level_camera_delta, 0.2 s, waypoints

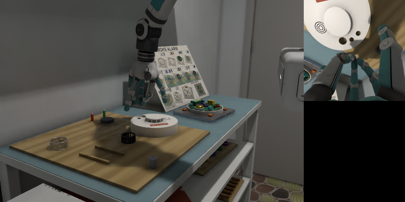R -36 238 981, -10 99 8, -68 -13 72, 6, tips 0 -9 147, 90 -29 145, 7 9 146, -7 9 146, -90 -29 145. Base. Camera 326, 0 23 97, 100 0 0

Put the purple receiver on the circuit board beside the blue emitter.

R545500528500504499494t500509495i500500500m494494496r505495496l500500500 B500500500
